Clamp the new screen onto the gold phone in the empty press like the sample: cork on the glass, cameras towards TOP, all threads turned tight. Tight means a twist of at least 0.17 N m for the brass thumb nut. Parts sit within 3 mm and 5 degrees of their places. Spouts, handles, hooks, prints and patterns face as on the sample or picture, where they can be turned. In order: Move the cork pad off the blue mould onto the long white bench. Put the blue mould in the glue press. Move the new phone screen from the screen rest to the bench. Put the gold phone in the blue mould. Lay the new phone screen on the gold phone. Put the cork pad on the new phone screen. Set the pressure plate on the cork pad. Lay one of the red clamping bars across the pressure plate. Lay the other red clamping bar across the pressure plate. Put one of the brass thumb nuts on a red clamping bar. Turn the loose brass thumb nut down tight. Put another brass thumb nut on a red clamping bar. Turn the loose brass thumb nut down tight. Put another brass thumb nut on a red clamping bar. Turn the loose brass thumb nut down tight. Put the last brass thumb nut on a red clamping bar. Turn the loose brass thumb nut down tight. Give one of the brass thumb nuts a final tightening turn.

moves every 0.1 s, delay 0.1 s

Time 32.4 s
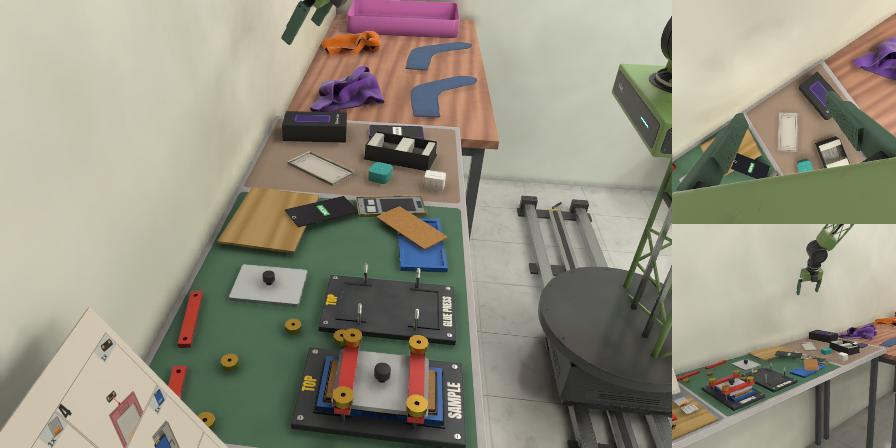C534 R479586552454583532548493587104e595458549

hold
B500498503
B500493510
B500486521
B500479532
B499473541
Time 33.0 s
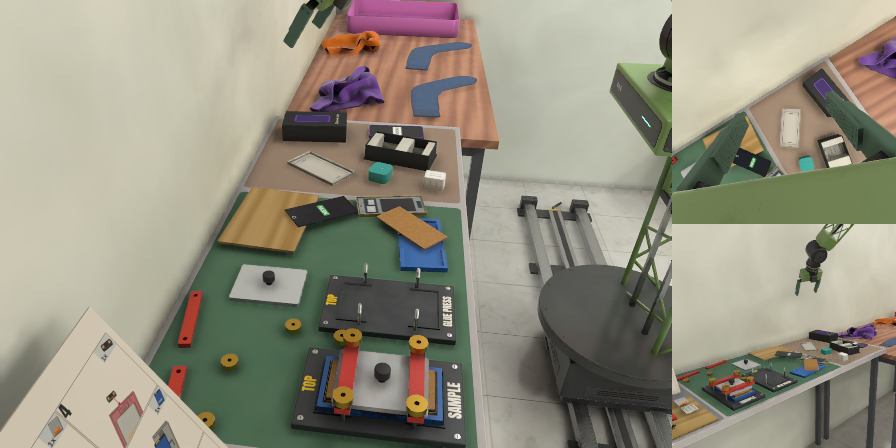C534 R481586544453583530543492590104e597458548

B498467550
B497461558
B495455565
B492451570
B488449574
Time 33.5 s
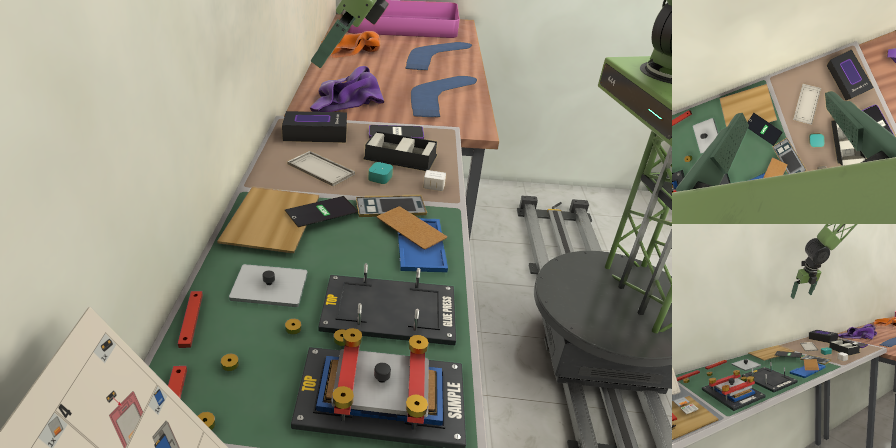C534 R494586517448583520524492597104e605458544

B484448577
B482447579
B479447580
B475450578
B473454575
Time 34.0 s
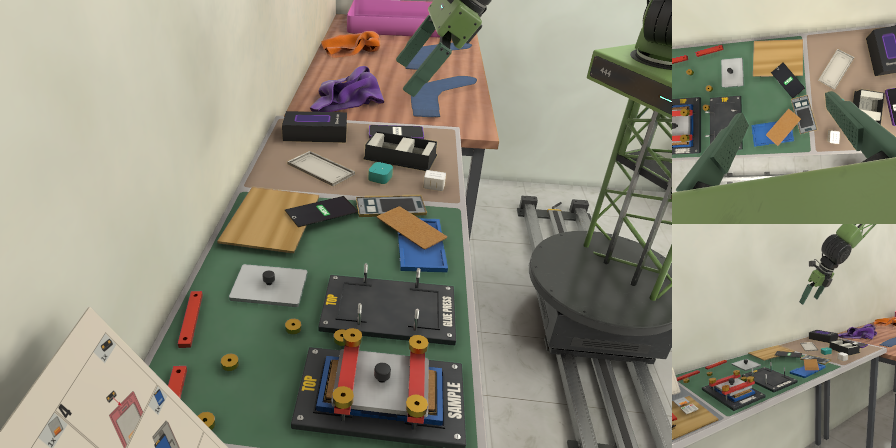C534 R531586485444583504495492600104e627458543

B473459571
B474464566
B475469559
B477475551
B480480542
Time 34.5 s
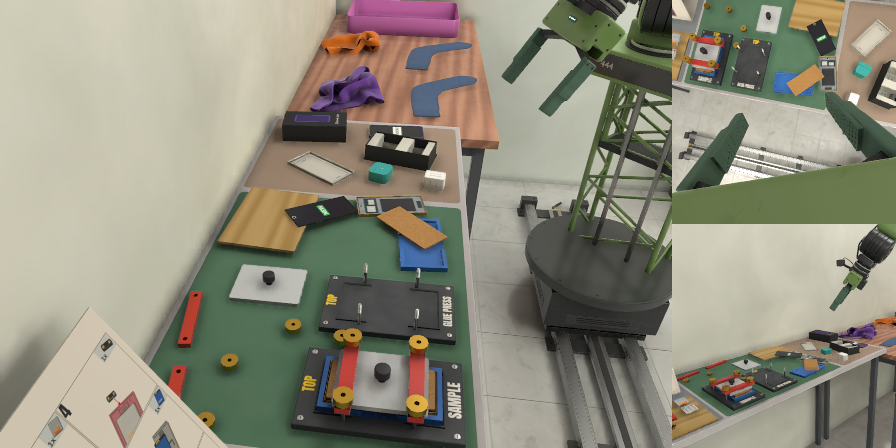C534 R579585466445583489469492595104e659458549

B484486533
B489491523
B494494513
hold
hold
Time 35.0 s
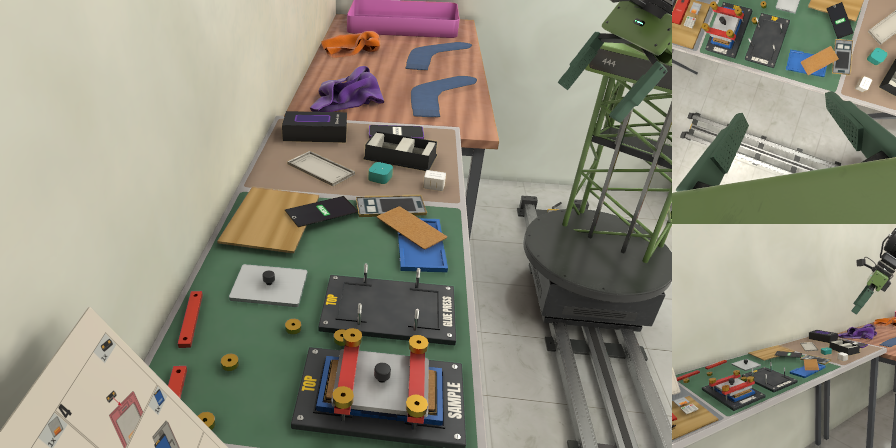C534 R594586462446583484461492592104e668458551

hold
hold
hold
hold
R494506502499503501500
R486512505499508502500
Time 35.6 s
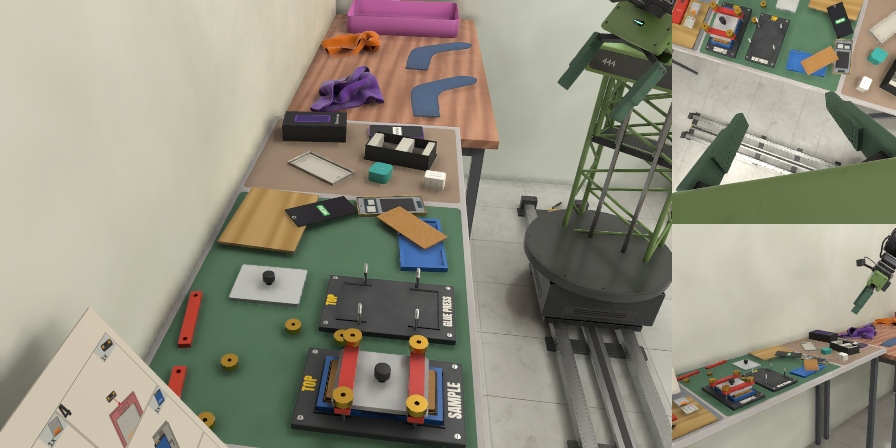C534 R594586462446583484462493592104e667459550

R476522508499514503500
R468530511498518505465
R463534513498521506500
R462533514498522506500
R464533513498521507500
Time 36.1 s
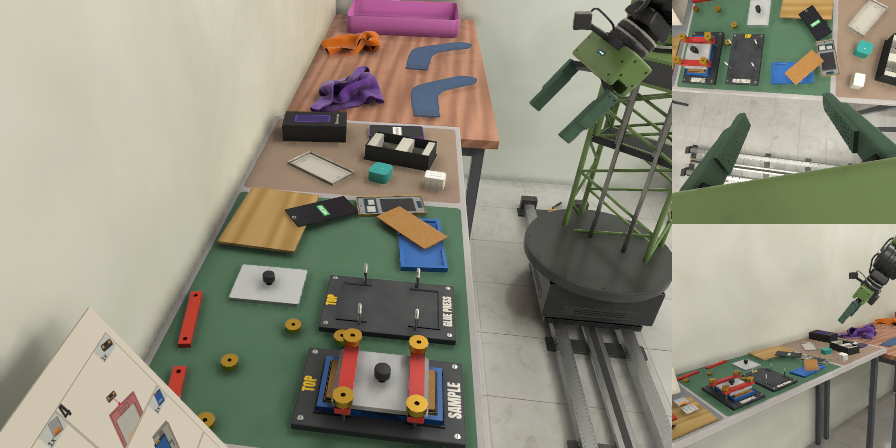C534 R580598467438579498488494599091e659469542

R464533513499521507500
R464534513500521507500
R464533514501521507500
R465533514501521506500
R464533513501521506500
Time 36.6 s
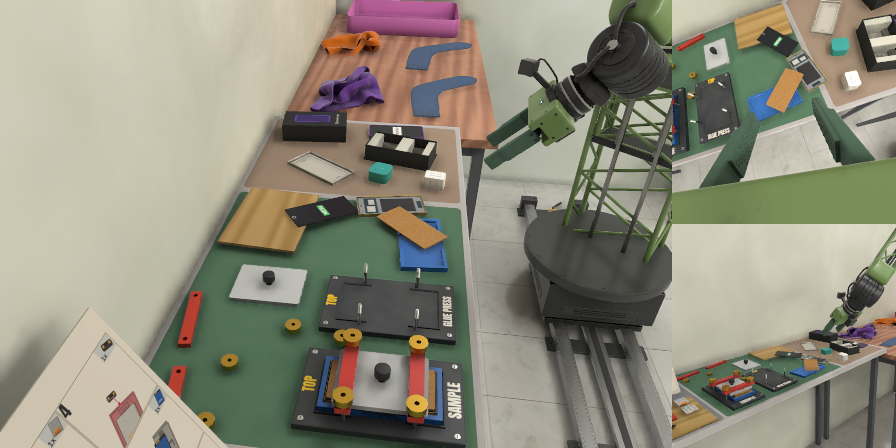C534 R558618475433570526533496594069e641494527

R464533513502520506500
R465532513502520506500
R466532513502520506500
R467532513503519506500
R471531511503517505500
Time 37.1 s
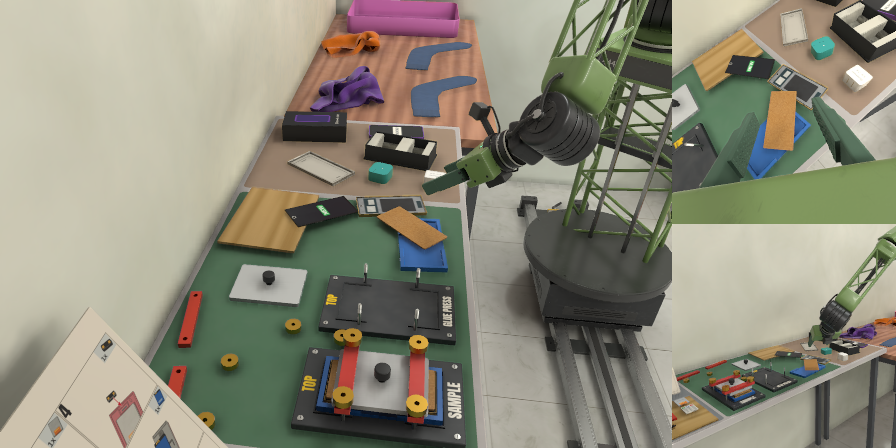C534 R539636482442562553567499575069e624523519

R477528509503514504500
R486521505502508502500
R494514502501503501500
R498504501
R500502500
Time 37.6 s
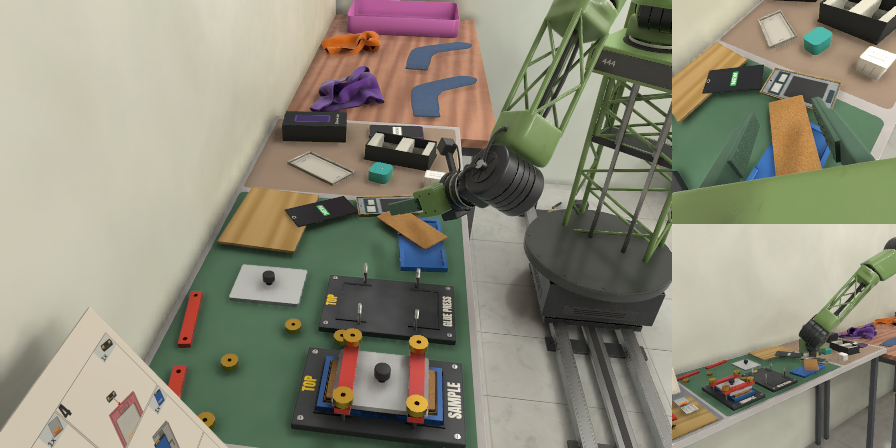C534 R530647486450558565579500562069e617538517

hold
hold
R500508500
R500516500
R500518500
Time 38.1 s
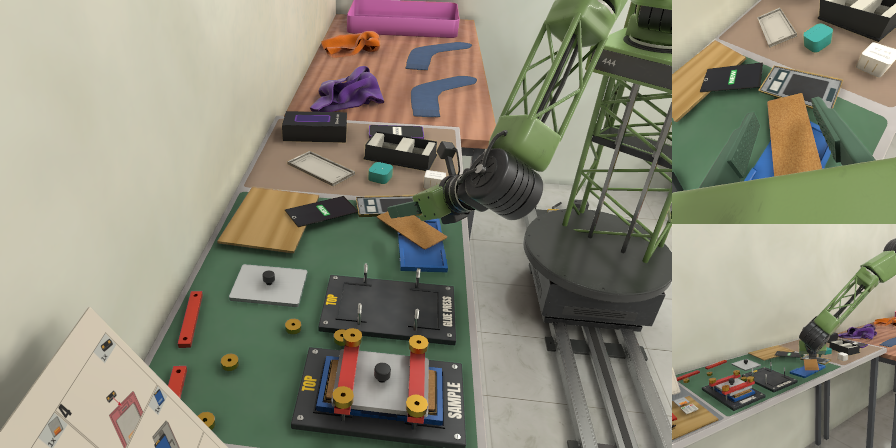C534 R530652486450557565579500562069e616541516

R500513500
R500509500
R500508500
R500506500
R500504500
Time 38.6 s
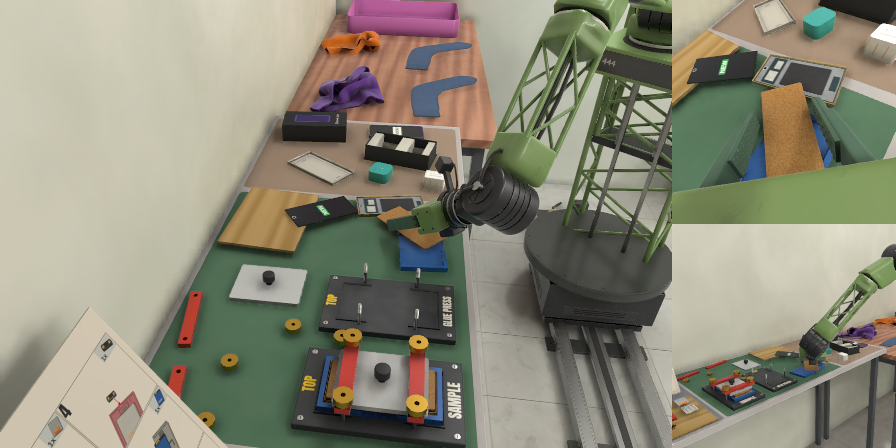C534 R530657486450557565579500562069e615545515

hold
hold
R500501500499500500490
hold
hold
hold
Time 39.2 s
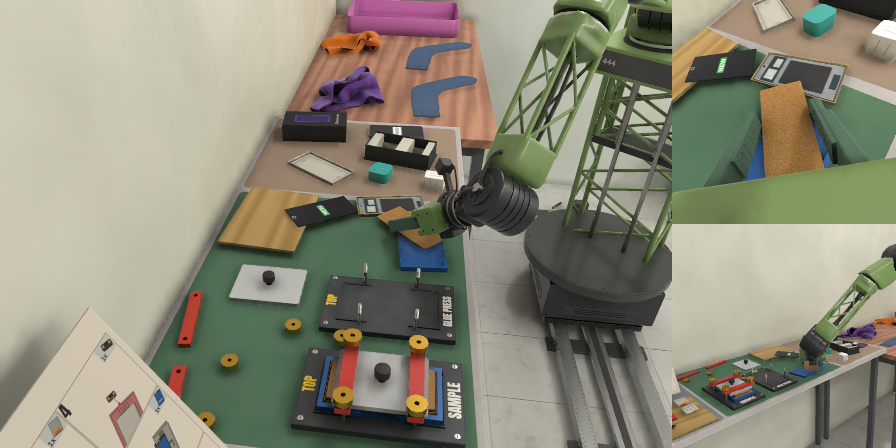C534 R530657486450558564579500562061e615545515

R500500500
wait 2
R498492499500499500500
R493484495500497500500
R477483485500489500500
R460490475500480500500
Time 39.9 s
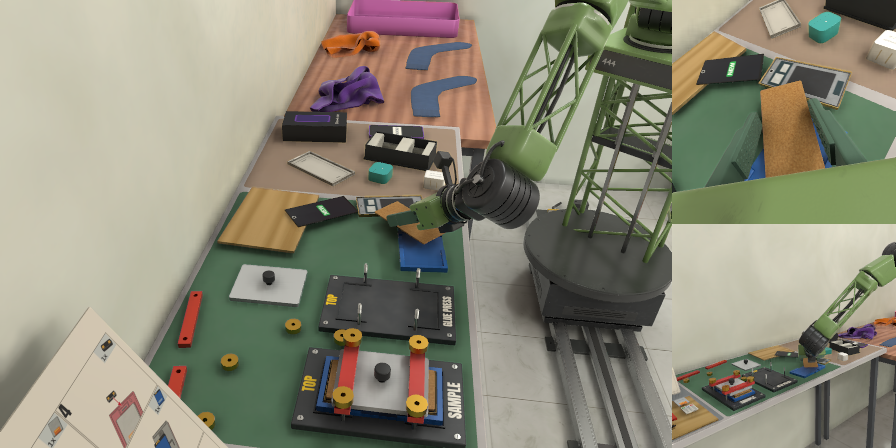C534 R526652483445558560574500568061e615543516

R450497469500476500500
R449501467500475500500
R453506469500476501500
R461506475499480501500
R475508483499486500500
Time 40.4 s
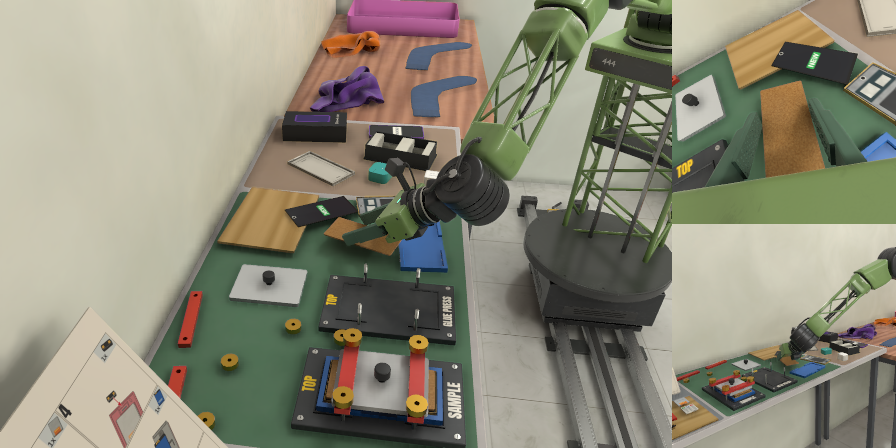C534 R501653467425558533540500592061e609549519

R487509491500492500500
R495506496
hold
hold
hold
R499505501499500500500
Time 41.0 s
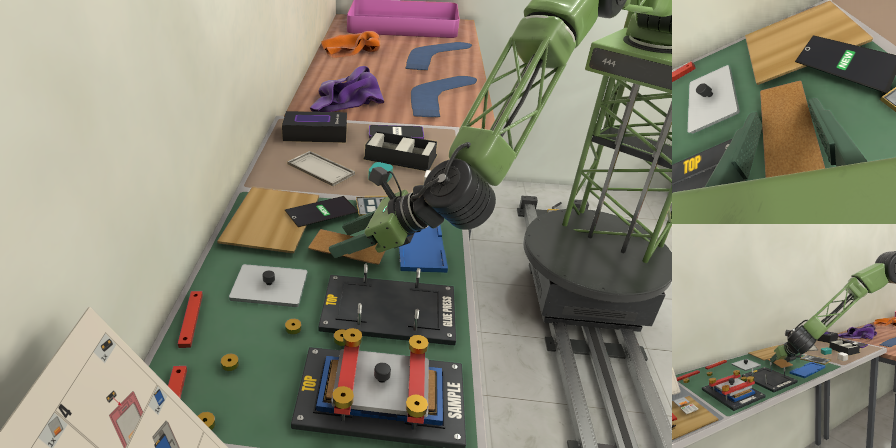C534 R498655465423558528534500594061e607552519

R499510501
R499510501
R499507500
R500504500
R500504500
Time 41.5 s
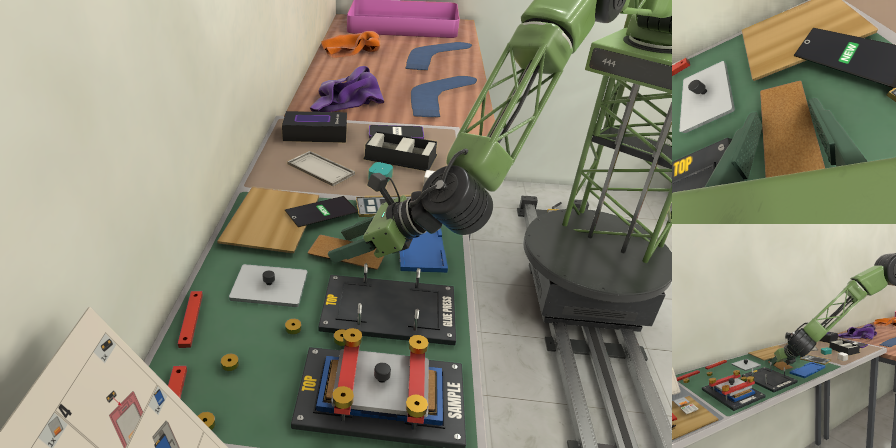C534 R497659465423558527534500594061e607554519

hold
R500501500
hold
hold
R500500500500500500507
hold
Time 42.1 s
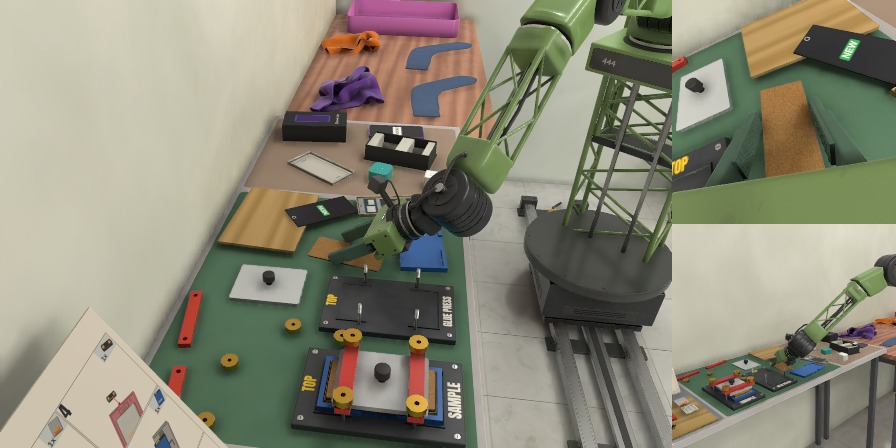C534 R497660465423558527534500594061e607555519

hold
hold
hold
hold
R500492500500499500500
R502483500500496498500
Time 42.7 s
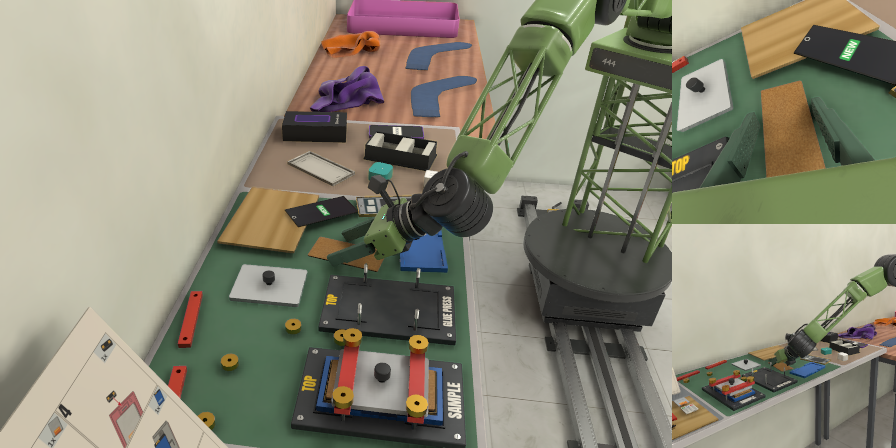C534 R497659465423558527533500594068e607553519

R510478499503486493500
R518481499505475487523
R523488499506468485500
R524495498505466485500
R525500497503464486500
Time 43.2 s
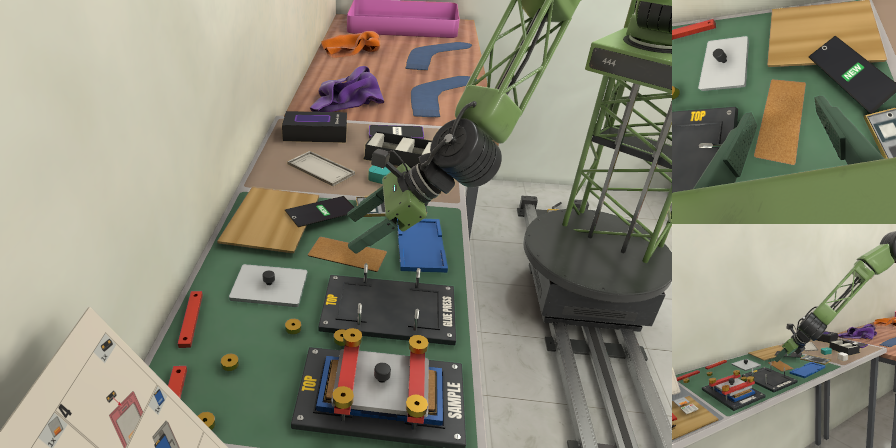C534 R507651464431572499487489599090e608528529

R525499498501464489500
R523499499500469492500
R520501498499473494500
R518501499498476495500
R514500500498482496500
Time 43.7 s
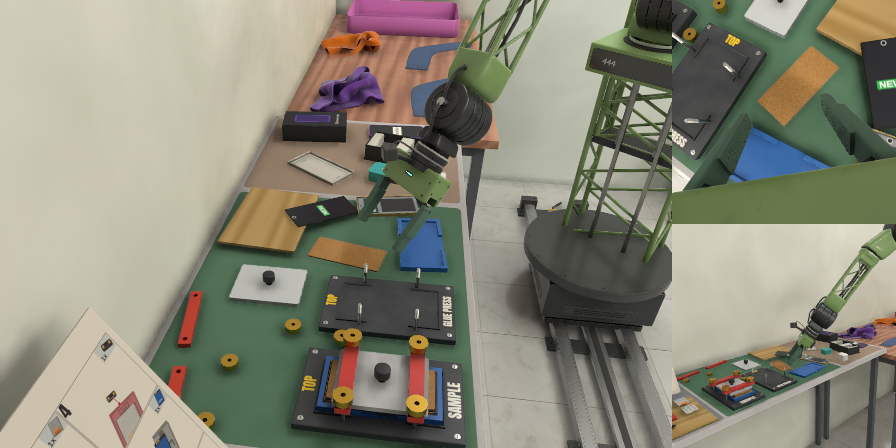C534 R518650463452580465435494576091e605515540

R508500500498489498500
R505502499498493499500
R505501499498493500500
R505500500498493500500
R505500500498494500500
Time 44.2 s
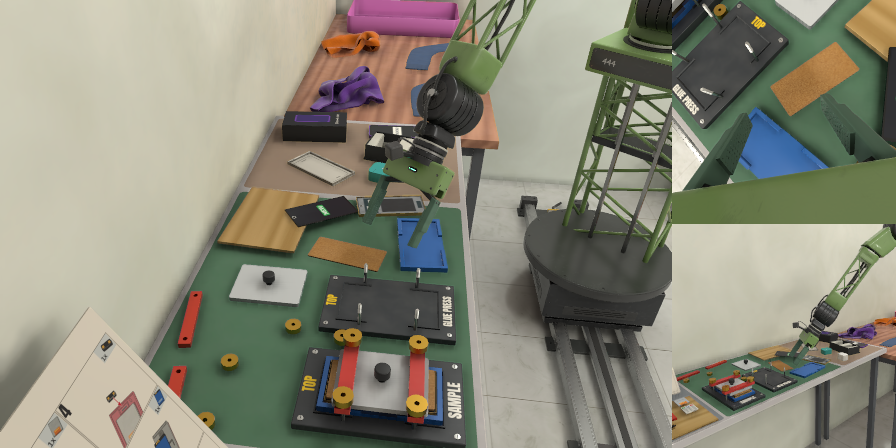C534 R522650463460580455423497564091e603513543

R505500500498494500500
R505500500498494500500
R505500500498494500500
R505500500498493500500
R505499500499493500500
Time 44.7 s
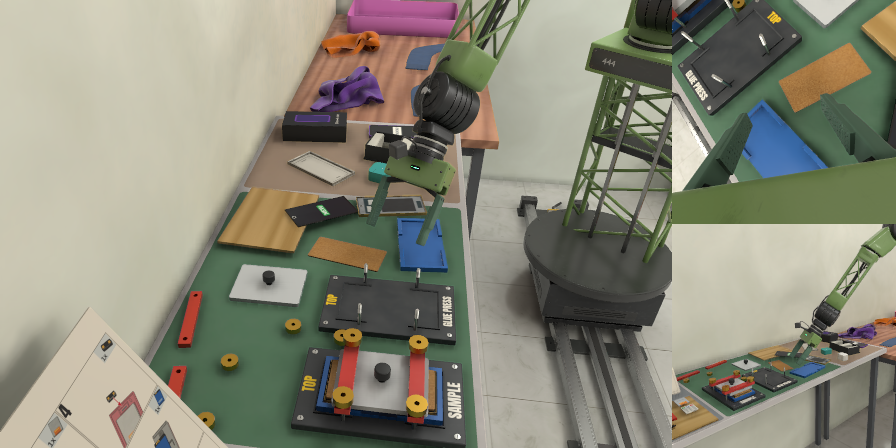C534 R524650463465578448416499555091e602512545

R510500499496488500500
R519499498492477502500
R522499499488471503500
R523501500486472503500
R520505499488477503500
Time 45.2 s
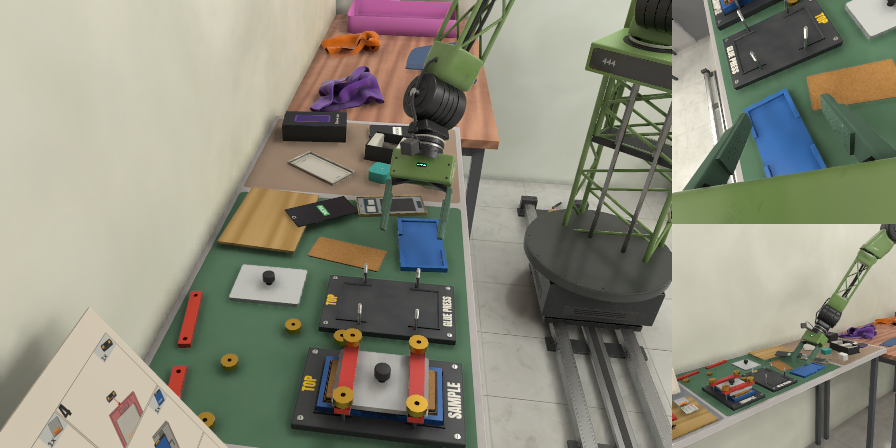C534 R532649462484569430403501523091e598513550

R513509500492486502500
R506508500496493501500
R502505500
hold
hold
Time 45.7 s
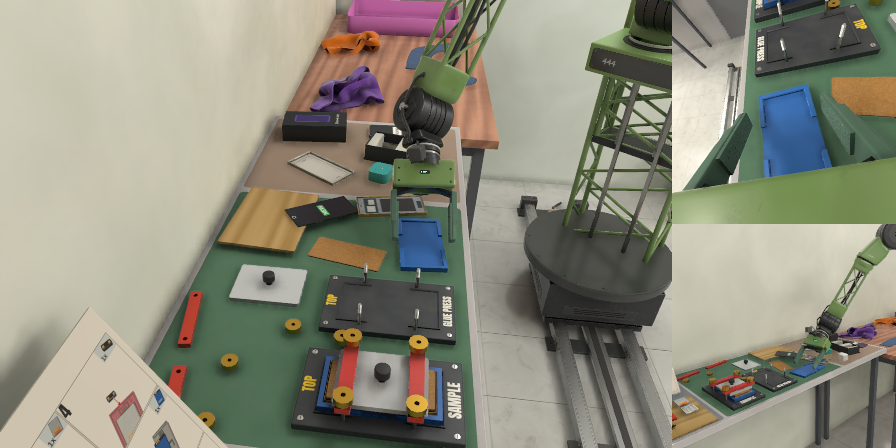C534 R537653462496562421400500504091e592519552

R500508500
R500514500
R500514500
R500508500
R500506500
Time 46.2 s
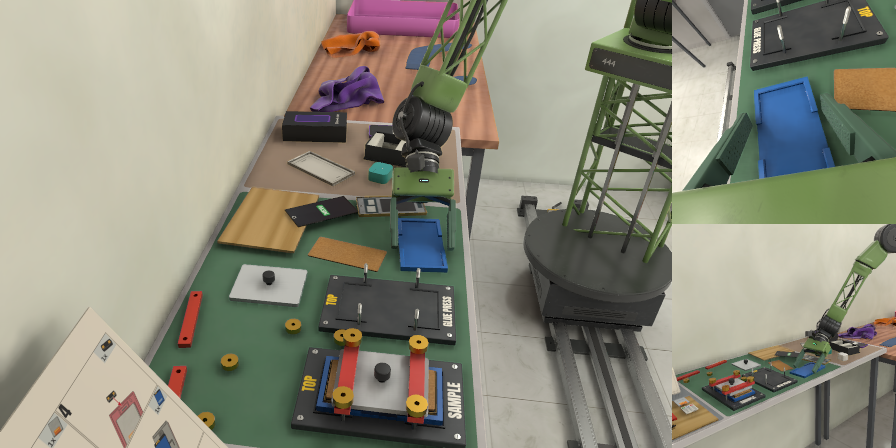C534 R537657462496562421400500504091e591522551

R500505500
R500502500
hold
R500501500500500500485
hold
hold
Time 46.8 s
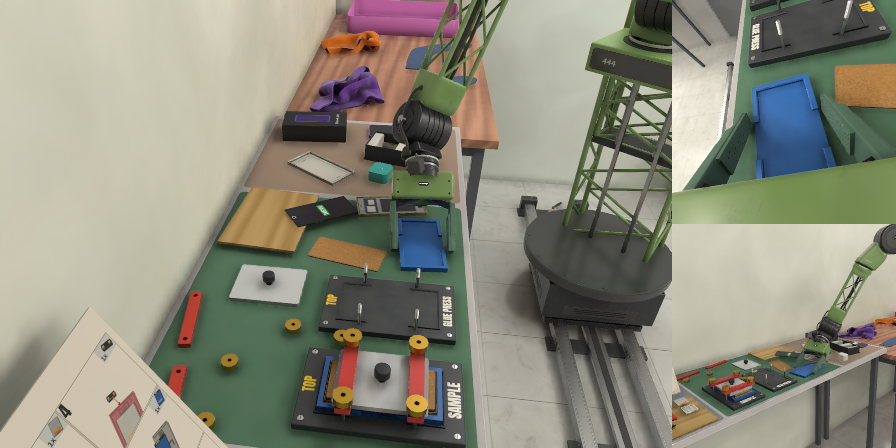C534 R537659462496562421400500504085e590524551

hold
hold
R500500500500500500493
R500500500500500500504
hold
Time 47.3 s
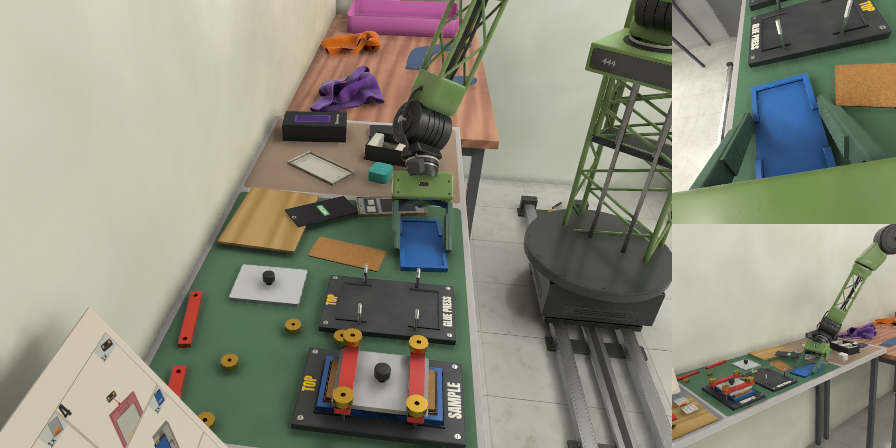C534 R537659462496561421400500504082e590524551

hold
hold
hold
R500491500
R500481499499500501500
R499466498500502502500
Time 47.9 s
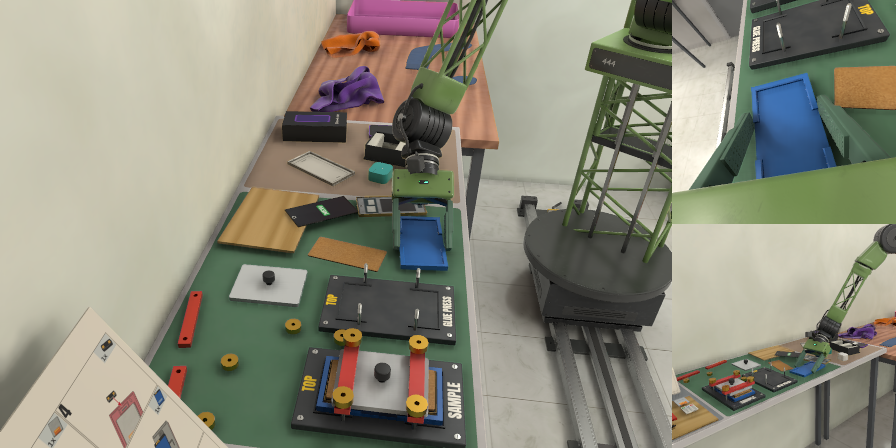C534 R537655462496561421400499504082e591521552

R496457495502506502500
R490460487507514501500
R484474478511523499500
R481489473513530498500
R482497475512532499500
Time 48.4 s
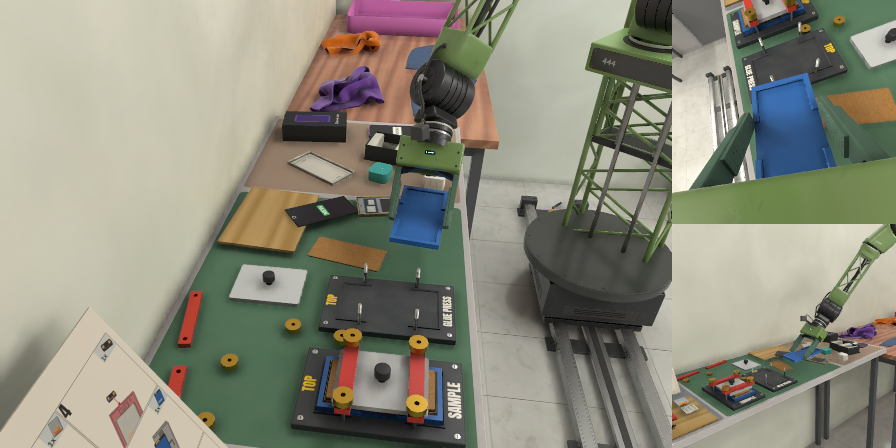C534 R531639454473571435407497535082e605508546

R487501481508525500500
R492502488504516501500
R493501492502511500500
R495501491502510500500
R494501492502511501500
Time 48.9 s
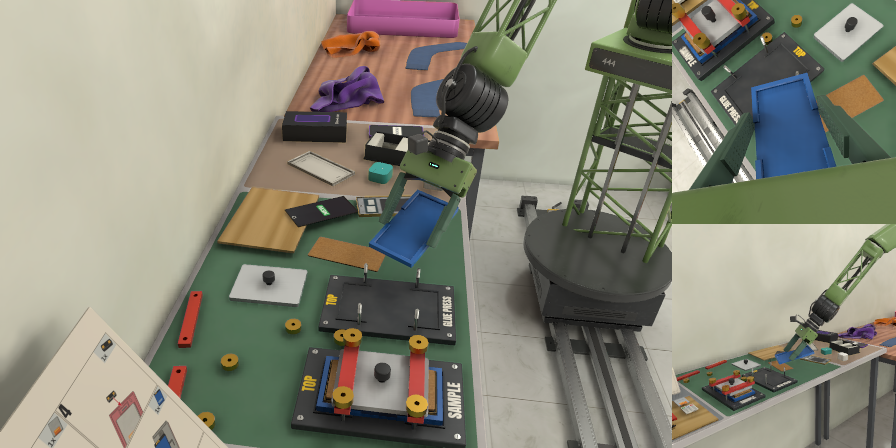C534 R526640447456576452421493561082e611510538

R493499492502511501500
R492500489501514502500
R487501483501524504500
R483502477500532505500
R483501475498534507500
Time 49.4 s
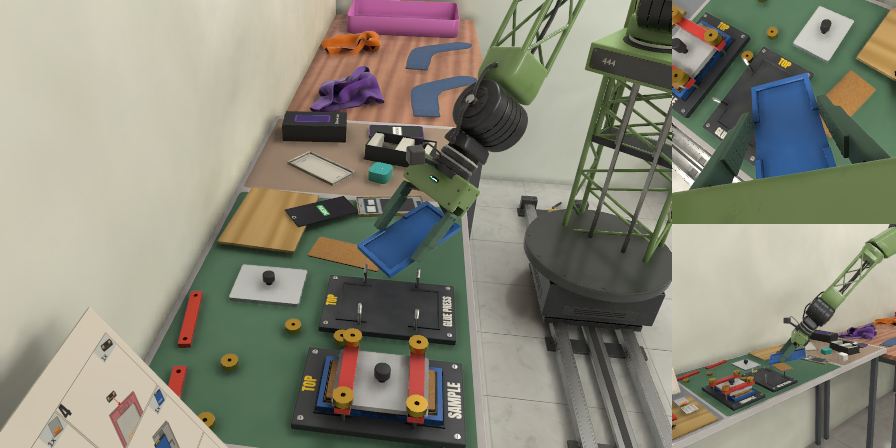C534 R521640440441576472446489583082e615517529

R484501477496533509500
R486502479494531509500
R488503481493527509500
R490503485493522508500
R493505489494516507500
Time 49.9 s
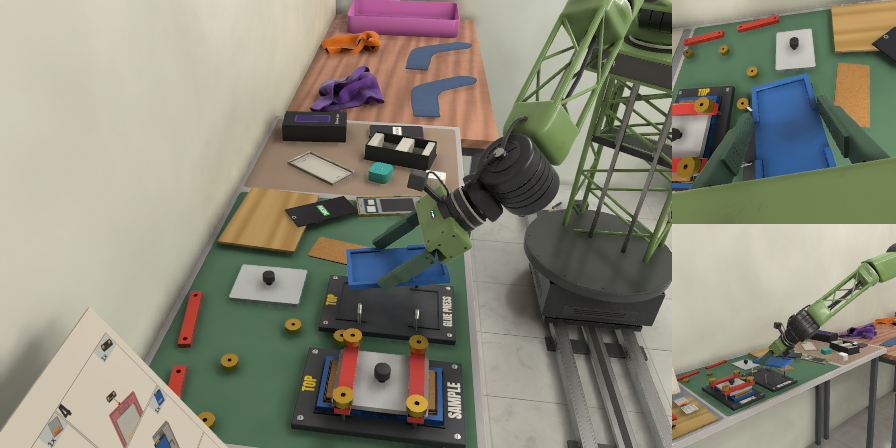C534 R513642429424564506504496600082e620549510

R495507494496510504500
R498506497498504502500
R499503499
R500500500
hold
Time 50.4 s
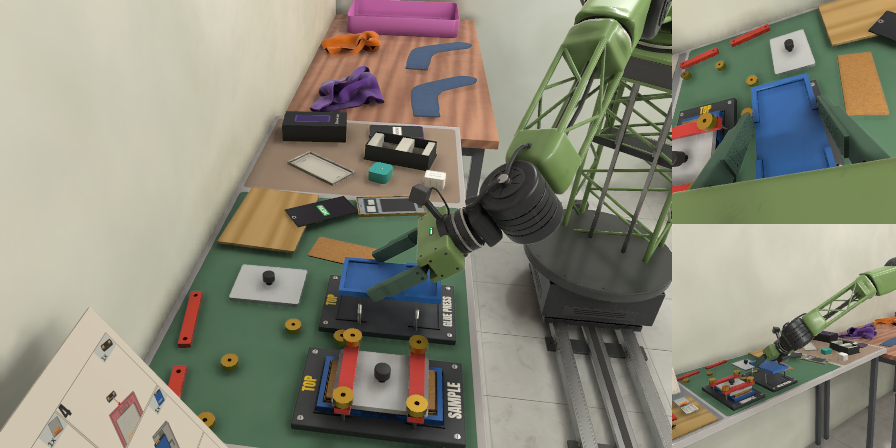C534 R512644427422562510513500599082e621557507

hold
R500510500500501500500
R500521500
R500525499
R501519500
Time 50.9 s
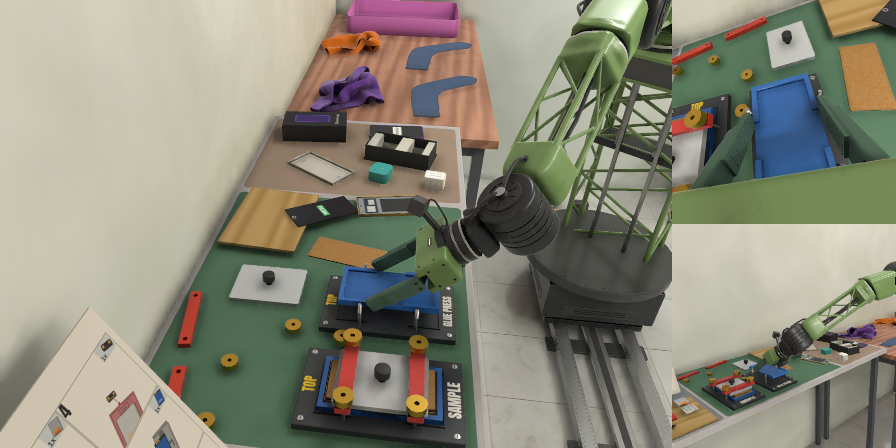C534 R512652427422562511514500599082e620563506

R500513500
R500510500
R500506500
R500503500
hold
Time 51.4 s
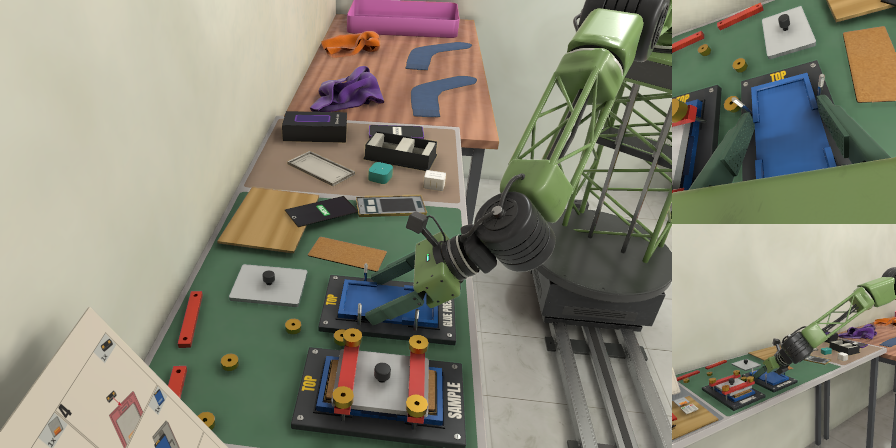C534 R512656427422562511514500599082e620566506

R500501500
hold
hold
R500500500
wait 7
R500500500500500500510
R500500500500500500506
hold
hold
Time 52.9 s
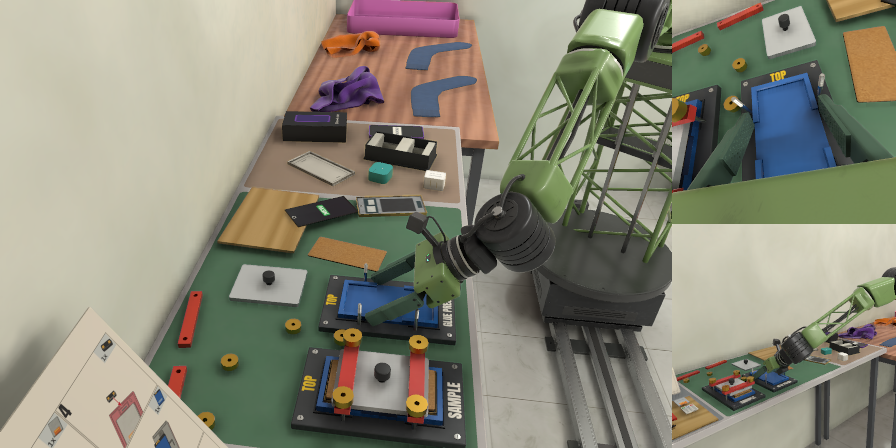C534 R512656427422561511514500599088e620566506

hold
hold
R500492500
R499482501
R497468508500498500500
R494462517500495499500
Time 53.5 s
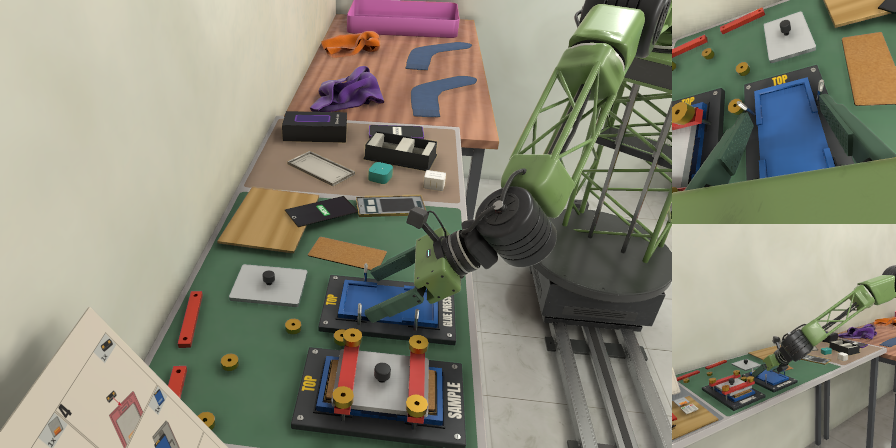C534 R511651427422561511513500599088e620559507

R489468529500492498500
R485484539501489498483
R483498545501488498500
R483502548501487498500
R483504548501487498500
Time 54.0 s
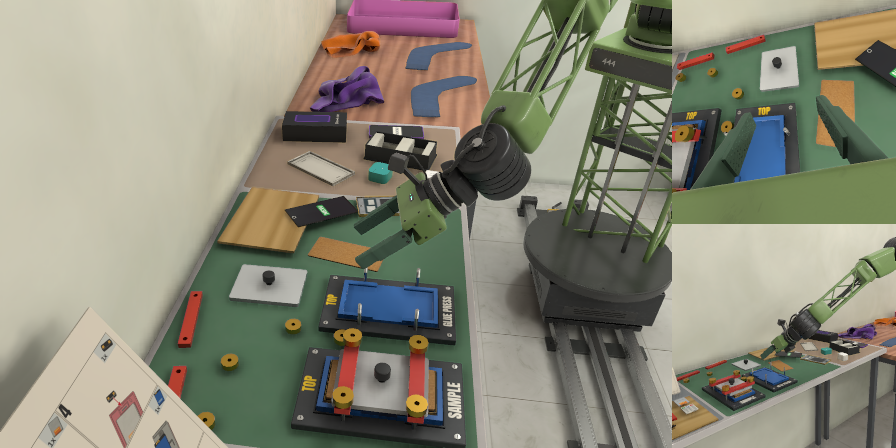C534 R504640446422563497495499600071e612532523

R483505549501487497500
R483504549501487497500
R483504548501487498500
R485505543501488498500
R486504538502489498500
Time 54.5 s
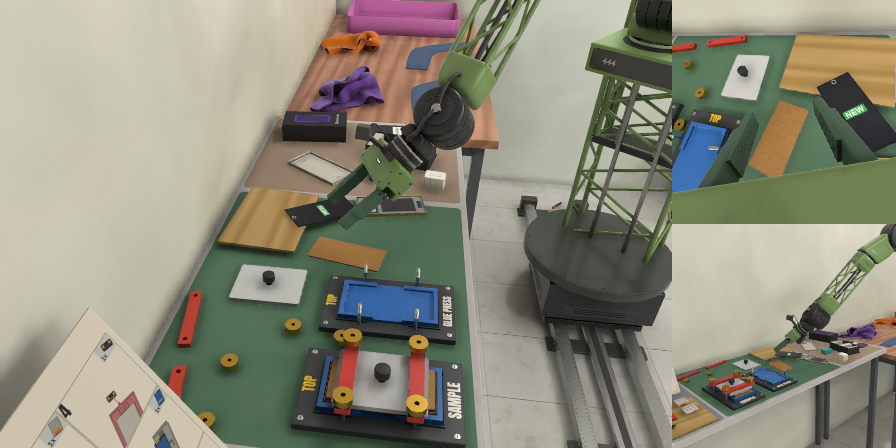C534 R496643470427566481473498596071e602520539

R487504535502490499500
R489506532501492499500
R491508527501493499500
R492511521501494499500
R494514515500495499500
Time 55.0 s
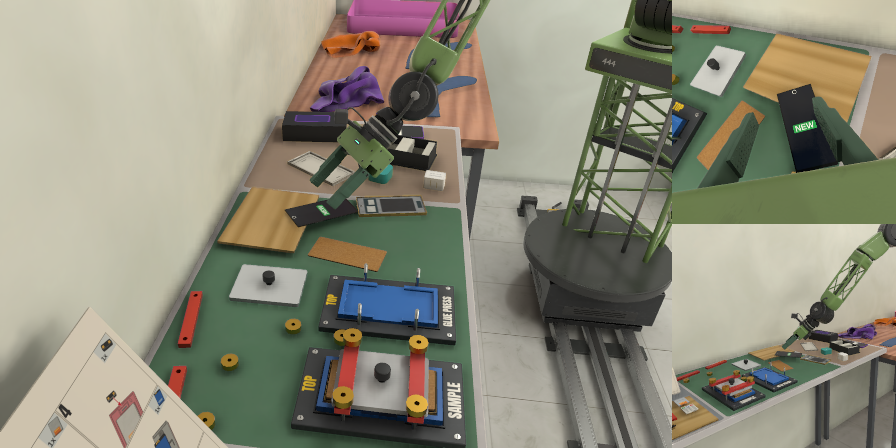C534 R489646490433568470455496589071e592516555

R496514508
R499510502
R500505499
hold
hold
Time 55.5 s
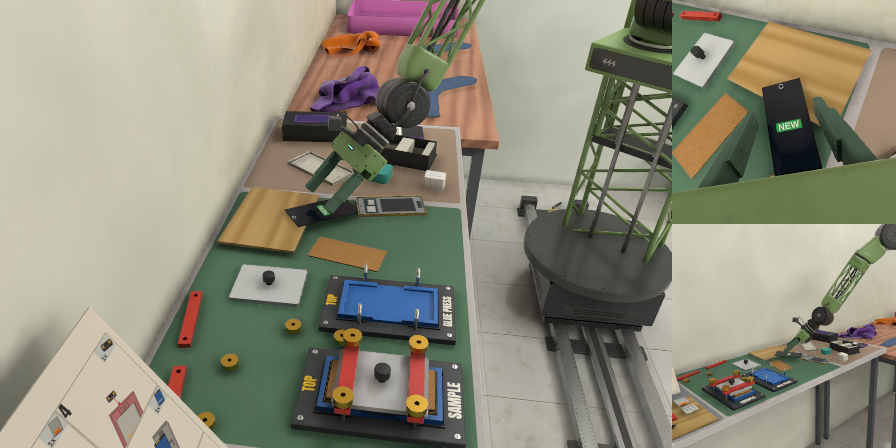C534 R488651493435569468452496588071e589519556

hold
R500507500
R500514500500500501500
R500515500
R500509500
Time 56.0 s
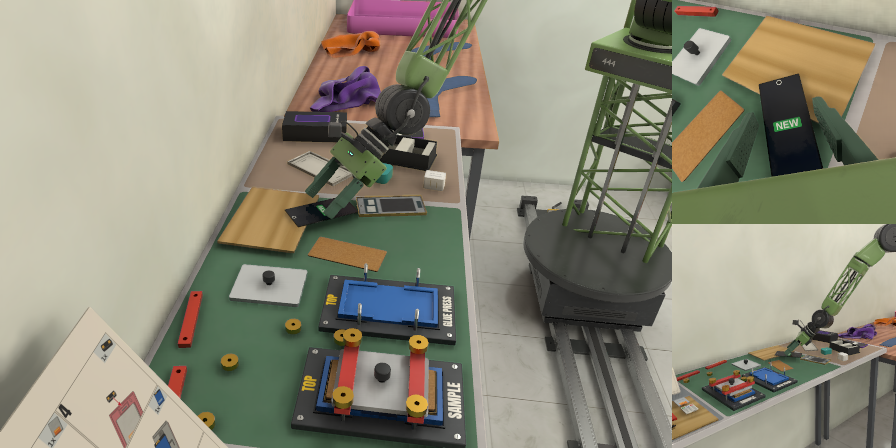C534 R488656493434568468453496588071e588522555

R500505500
R500504500
R500503500
R500503500
hold
R500503500500500499488
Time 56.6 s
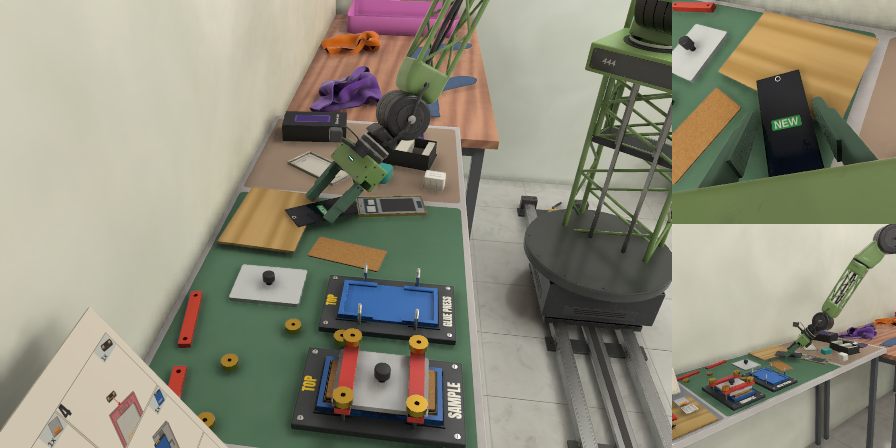C534 R488657493434568468453495588071e588523555

hold
hold
hold
hold
hold
R502494499
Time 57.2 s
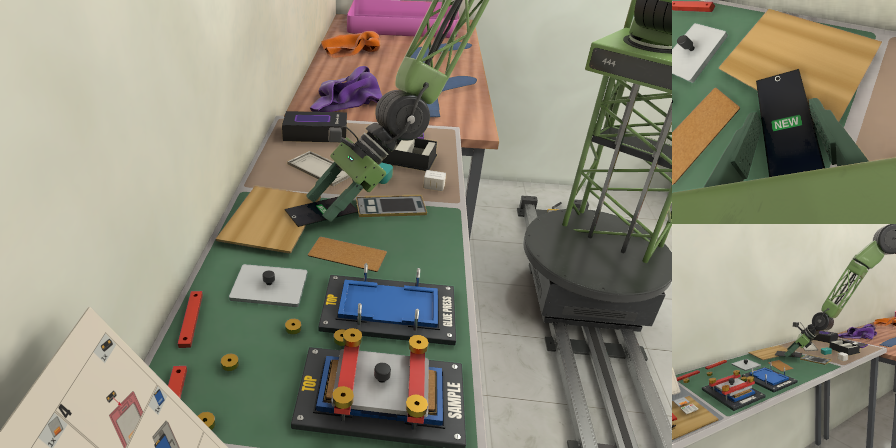C534 R488657493434568468453495588063e588523555

R505487498500501499500
R515484495500505499500
R525488490500509499500
R534493487500512499500
R538498487500513499500
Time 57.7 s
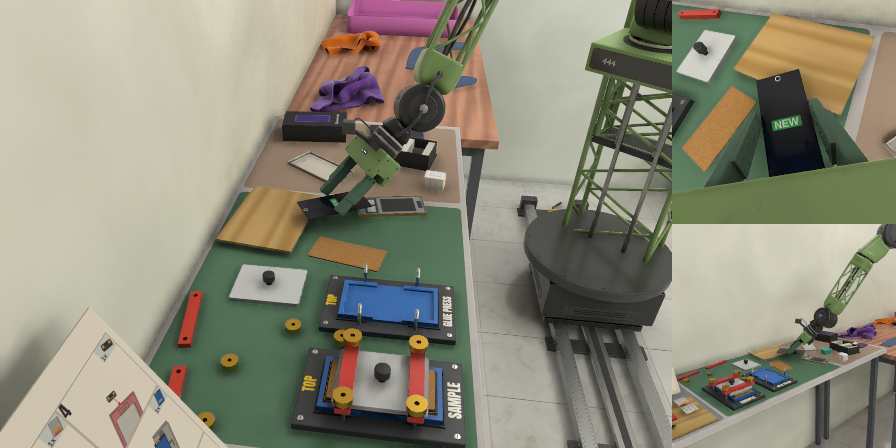C534 R496651490432569474461497592063e593517552

R541501485500514499500
R544503484500515498500
R546504484499516498500
R545504484499516499500
R541505485500514499500
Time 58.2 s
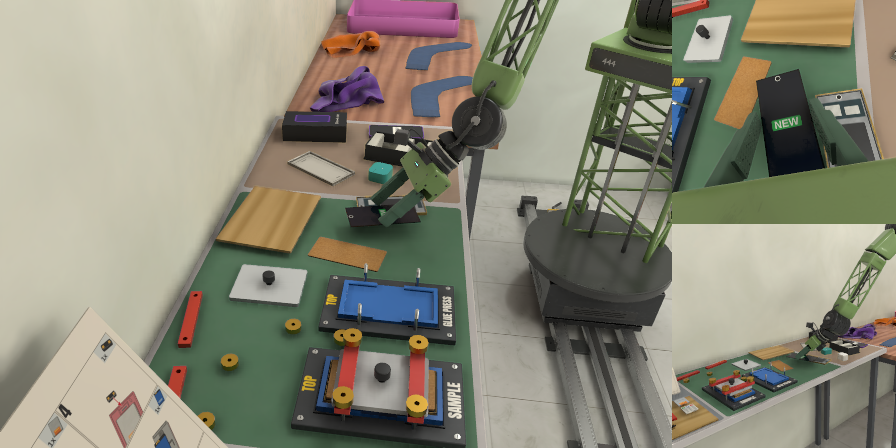C534 R521652481429570494490499600063e612514534

R535507487500512499500
R523508491500508499500
R512508495500504499500
R504505499
hold
